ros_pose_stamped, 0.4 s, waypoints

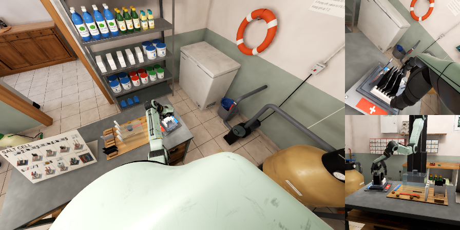R 530 -394 128, -7 1 -100, -10 -100 0, 64, tips 20 -1 149, 19 113 150, 8 53 90, -13 49 79. Base. Camera 84 -49 940, 43 -39 -82, -67 -74 0
pose: {position: {x: 0.5299, y: -0.3941, z: 0.1283}, orientation: {x: -0.998, y: 0.048, z: 0.035, w: 0.001}}
gripper: {position: 0.0642}
thumb: {thumb_x: 0.0198, thumb_y: -0.0008, thumb_z: 0.1485}
index: {index_x: 0.0195, index_y: 0.1125, index_z: 0.1498}
middle: {middle_x: 0.0080, middle_y: 0.0526, middle_z: 0.0895}
ring: {ring_x: -0.0133, ring_y: 0.0488, ring_z: 0.0794}
base: {forward: 0.0000, left: 0.0000, turn_left: 0.000}

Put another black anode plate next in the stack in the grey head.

pose: {position: {x: 0.5320, y: -0.3811, z: 0.2023}, orientation: {x: -0.995, y: -0.096, z: 0.040, w: -0.003}}
gripper: {position: 0.0641}
thumb: {thumb_x: 0.0199, thumb_y: -0.0004, thumb_z: 0.1486}
index: {index_x: 0.0195, index_y: 0.1119, index_z: 0.1498}
middle: {middle_x: 0.0080, middle_y: 0.0525, middle_z: 0.0897}
ring: {ring_x: -0.0133, ring_y: 0.0489, ring_z: 0.0788}
